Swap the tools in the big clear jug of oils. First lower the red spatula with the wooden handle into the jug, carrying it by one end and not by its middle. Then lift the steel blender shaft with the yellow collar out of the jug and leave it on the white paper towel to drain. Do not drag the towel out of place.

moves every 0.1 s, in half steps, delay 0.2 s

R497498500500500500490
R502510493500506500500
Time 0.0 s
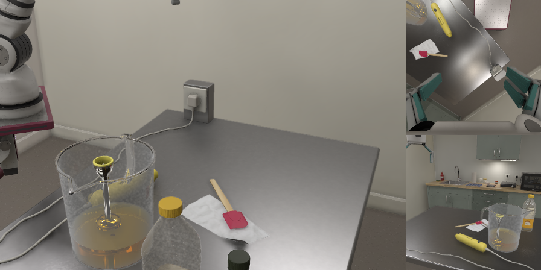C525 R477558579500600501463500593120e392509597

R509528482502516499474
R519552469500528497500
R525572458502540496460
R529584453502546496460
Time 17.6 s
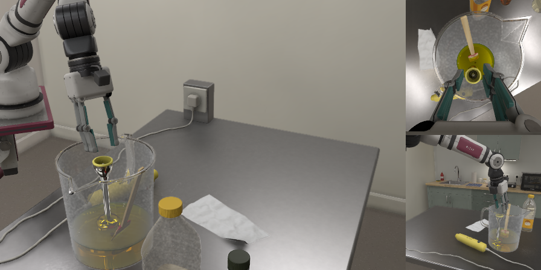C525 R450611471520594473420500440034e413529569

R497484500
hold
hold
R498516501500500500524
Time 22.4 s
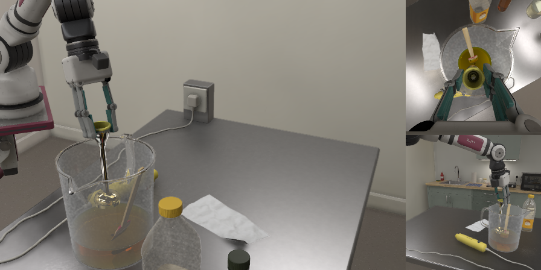C525 R451603470521594472420500440040e412528569

hold
hold
hold
hold
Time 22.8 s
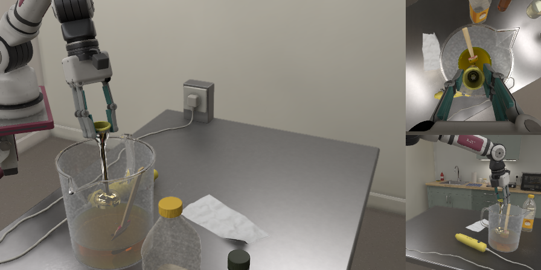C525 R451603470521594472420500440040e412528569

hold
hold
hold
hold
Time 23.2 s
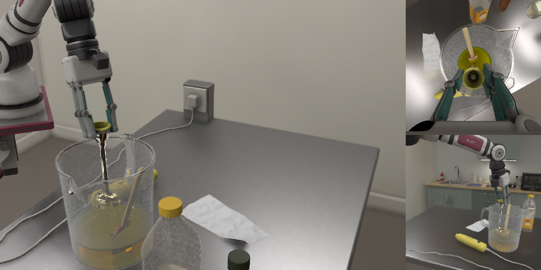C525 R451603470521594472420500440040e412528569

hold
hold
hold
hold
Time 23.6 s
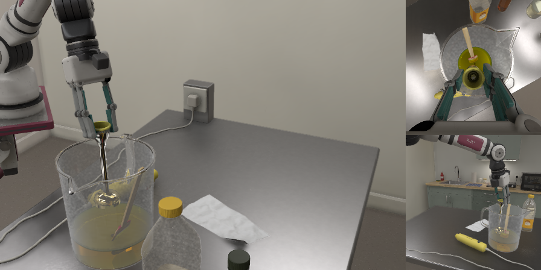C525 R451603470521594472420500440040e412528569

hold
hold
hold
hold
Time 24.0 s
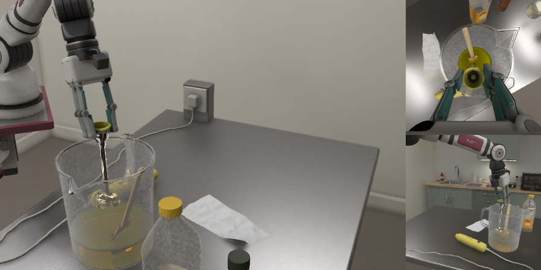C525 R451603470521594472420500440040e412528569

hold
hold
hold
hold
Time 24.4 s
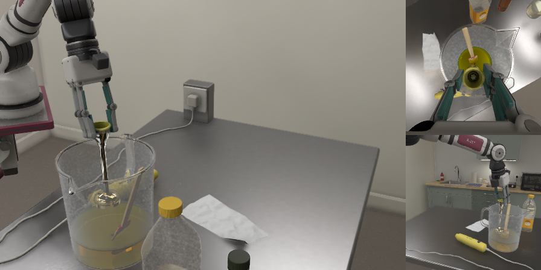C525 R451603470521594472420500440040e412528569

hold
hold
hold
hold
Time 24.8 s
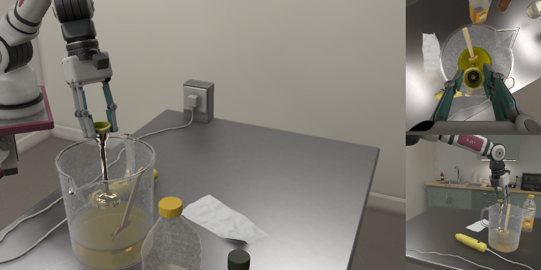C525 R451603470521594472420500440040e412528569

hold
hold
hold
hold
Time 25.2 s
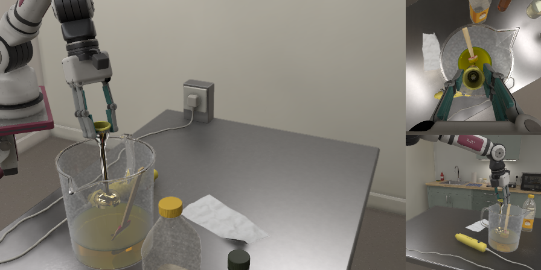C525 R451603470521594472420500440040e412528569

hold
hold
hold
hold
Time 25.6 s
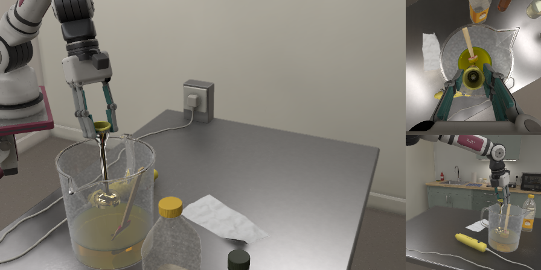C525 R451603470521594472420500440040e412528569

hold
hold
hold
hold
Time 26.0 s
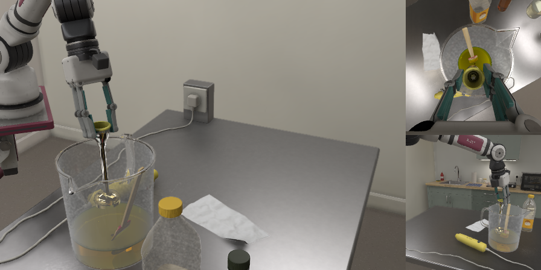C525 R451603470521594472420500440040e412528569

hold
hold
hold
hold
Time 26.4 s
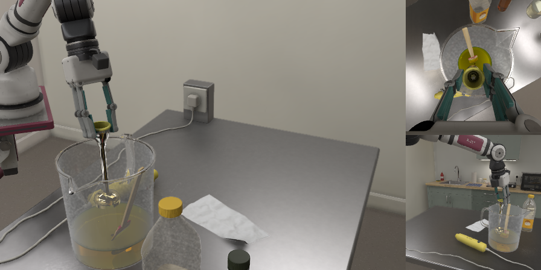C525 R451603470521594472420500440040e412528569

hold
hold
hold
hold
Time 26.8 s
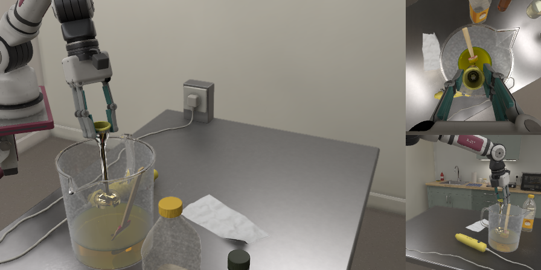C525 R451603470521594472420500440040e412528569

hold
hold
hold
hold
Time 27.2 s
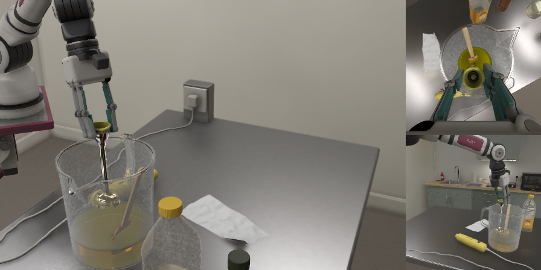C525 R451603470521594472420500440040e412528569

hold
hold
hold
hold
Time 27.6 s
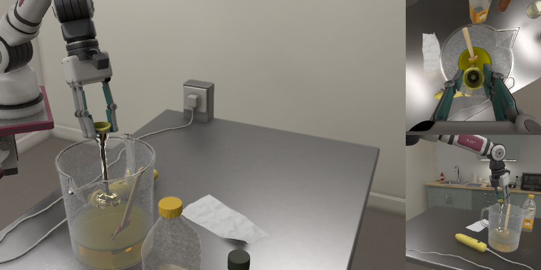C525 R451603470521594472420500440040e412528569

hold
hold
hold
hold
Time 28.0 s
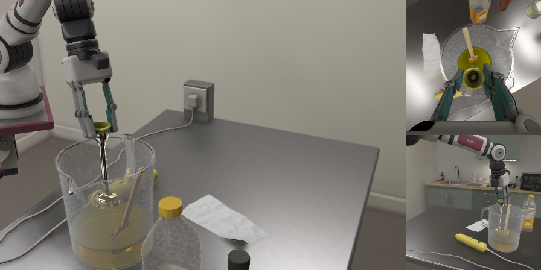C525 R451603470521594472420500440040e412528569

hold
hold
hold
hold
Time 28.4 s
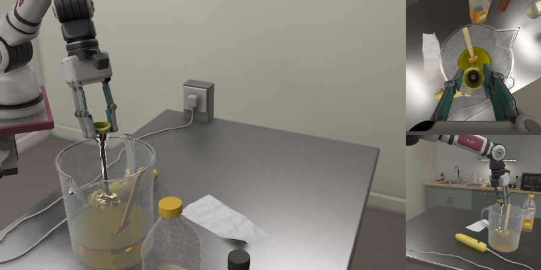C525 R451603470521594472420500440040e412528569

hold
hold
hold
hold
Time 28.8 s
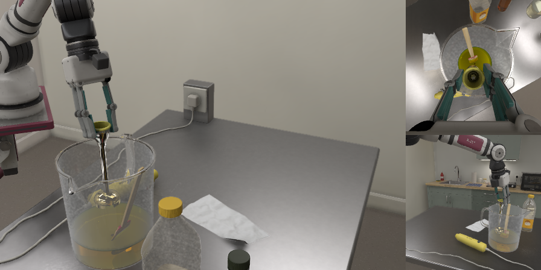C525 R451603470521594472420500440040e412528569

hold
hold
hold
hold
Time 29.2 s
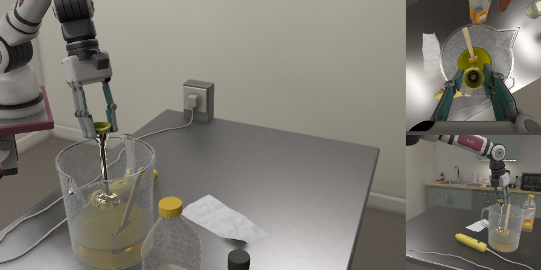C525 R451603470521594472420500440040e412528569

hold
hold
hold
hold
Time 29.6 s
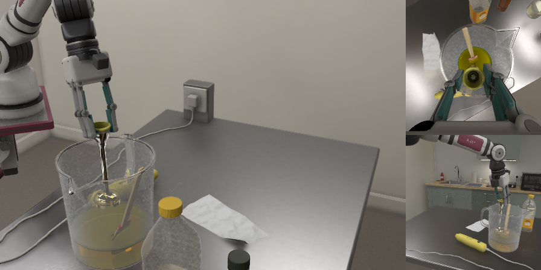C525 R451603470521594472420500440040e412528569

hold
hold
hold
hold
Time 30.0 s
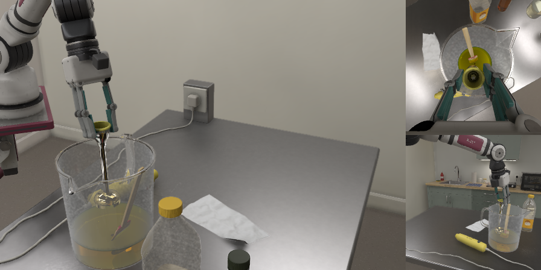C525 R451603470521594472420500440040e412528569

hold
hold
R498478501500498500500
R498458501500496500500
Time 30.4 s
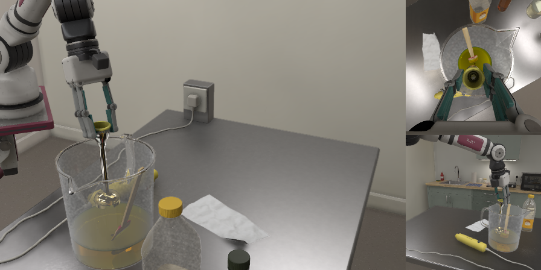C525 R451603470521594472420500440040e412528569

R497440503500494500500
R498430501500492500500
R500424500500490500500
R503420500500490500500
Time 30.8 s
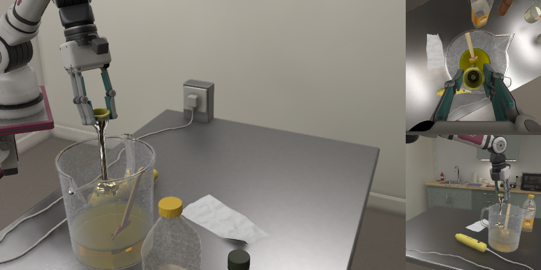C525 R451594470521594473422500437040e410526569

R510420502499490498500
R514422501499490498500
R517428502500490500500
R517440502500492500500
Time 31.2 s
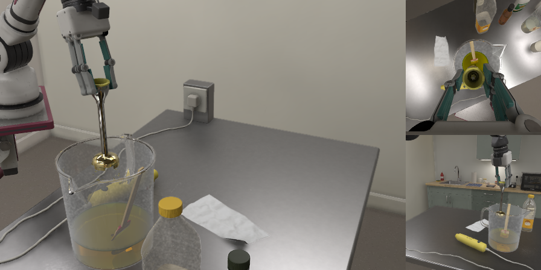C525 R452577470523594475427500432040e407525568

R517454502499494498500
R511466501499496498500
R506482501
R501492502500498500500
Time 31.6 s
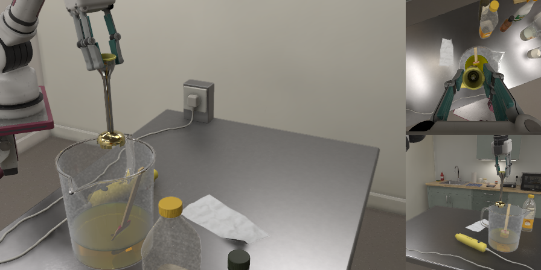C525 R456566470525594476431500428040e406526563

R498496501
hold
hold
hold
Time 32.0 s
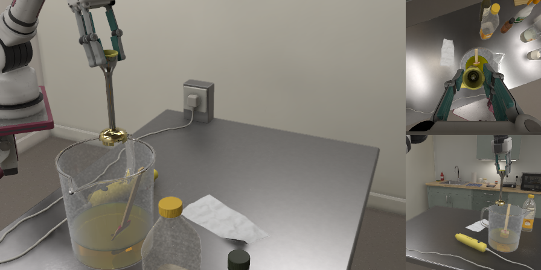C525 R457565470525594477432500427040e406527562

hold
hold
hold
hold
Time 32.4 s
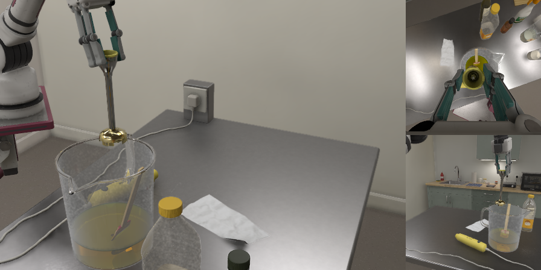C525 R457565470525594477432500427040e406527562

hold
R515496511500496500500
R535496520500492500500
R555496532500486500500
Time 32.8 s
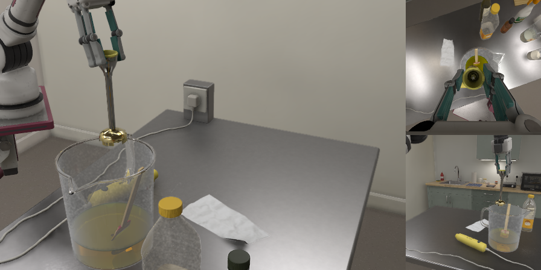C525 R457565470525594477432500427040e406527562

R566496539500482500500
R575496544500480500500
R582498546499478498500
R585504547500478497500
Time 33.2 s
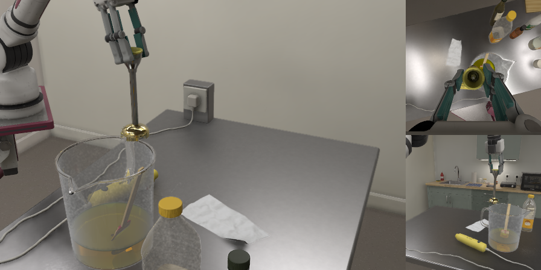C525 R470565477527594480441500420040e409529562

R582512544500480500500
R579528536500484500500
R577542530502486499500
R566558521502488499500
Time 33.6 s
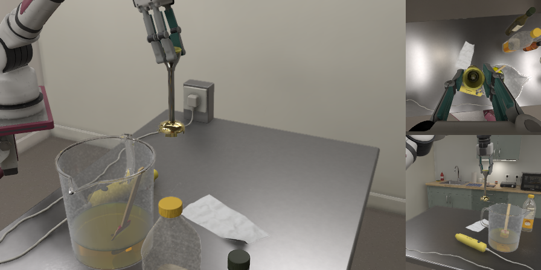C525 R489568487530594484454499411040e416536561

R554570512499492498500
R543578506499496498500
R534582500
R527586496500502500500
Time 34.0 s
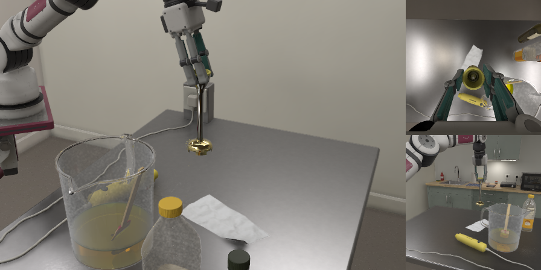C525 R503582491532594486461500408040e423545559

R525586495
R522588495
R517584496500502500500
R512576498
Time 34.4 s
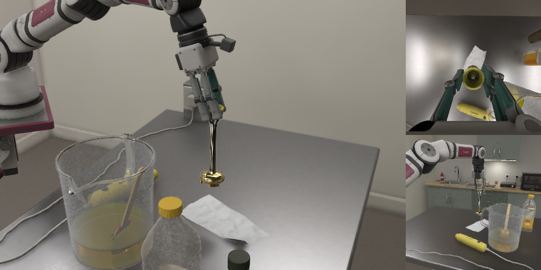C525 R510602489531594486460500408040e428552560

R504566499
R500550500
R497536503
R497522503
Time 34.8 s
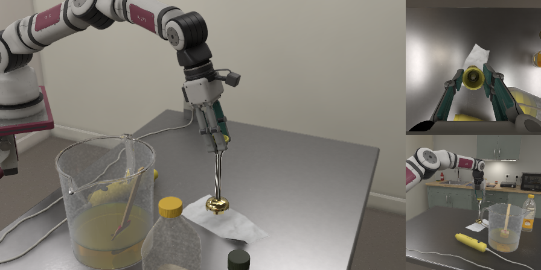C525 R512619488531594486459500409040e432558560

R498512501
R498504501
R496498501
Re505504506
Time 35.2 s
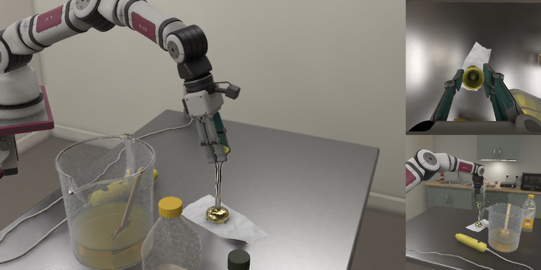C525 R512625489531594486459500409040e433559561

hold
hold
R498498501500500500522
hold
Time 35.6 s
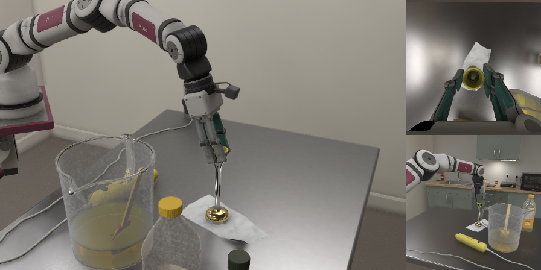C525 R512625489531594486459500409040e433560562

hold
hold
hold
hold
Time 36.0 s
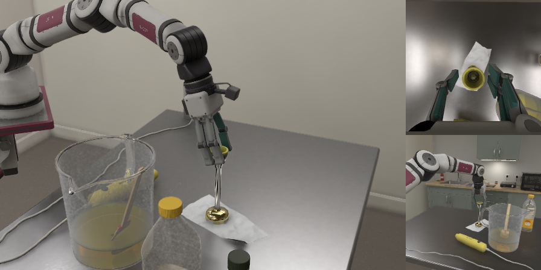C525 R512625489531594486459500409062e433560562

R491474505500500500505
R484450508500500500513
R476426512
R472420513500500500505
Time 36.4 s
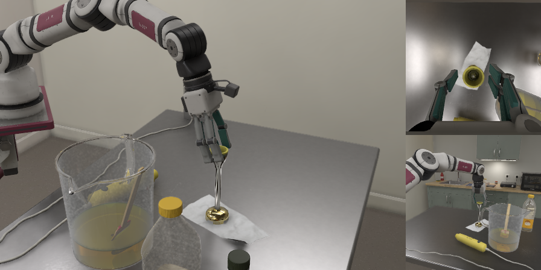C525 R511622489531594486459500409072e433559562

R473426512
R479448509
R489470506
hold
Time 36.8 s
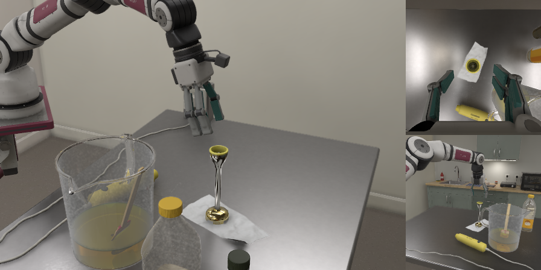C525 R506607491531594486459500409080e429549566

hold
hold
hold
hold
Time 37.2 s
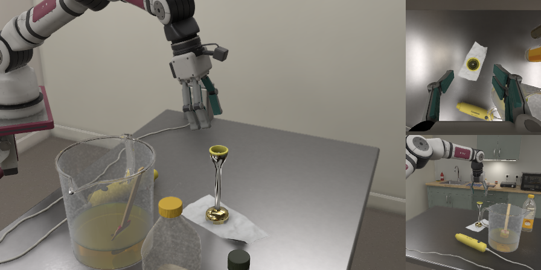C525 R505605492531594486459500409080e428547566

hold
hold
hold
hold
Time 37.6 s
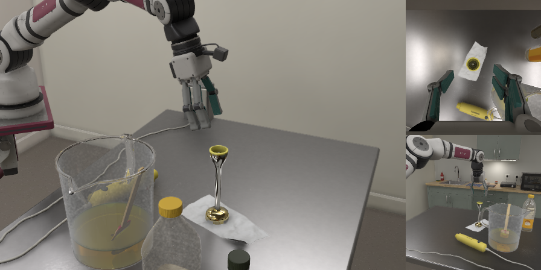C525 R505605492531594486459500409080e428547566

hold
hold
hold
hold
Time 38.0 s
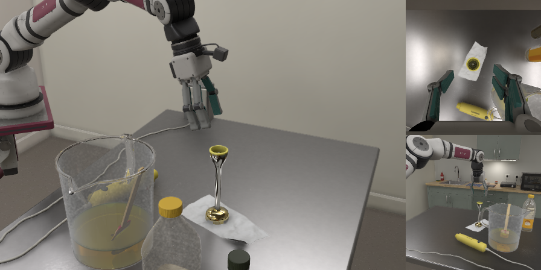C525 R505605492531594486459500409080e428547566

hold
hold
hold
hold
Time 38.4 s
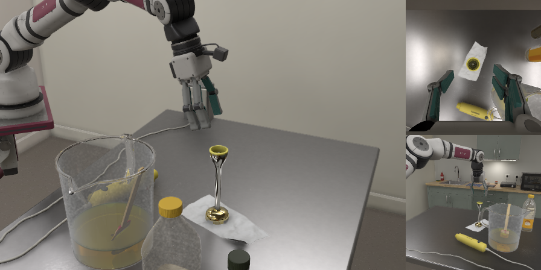C525 R505605492531594486459500409080e428547566

done
